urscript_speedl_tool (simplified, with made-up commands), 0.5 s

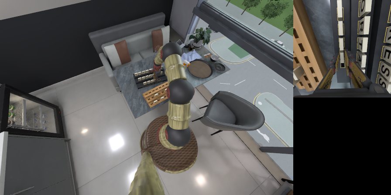R 110 964 702, 0 100 0, -34 0 94, 17. Base. Camera 1017, 0 90 43, 100 0 0

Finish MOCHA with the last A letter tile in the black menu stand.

speedl(in_tool([0.000, 0.000, -0.012, 0.00, 0.00, 0.00]), a=5)
rq_move(218)
set_base([0.000, 0.000, 0.000])
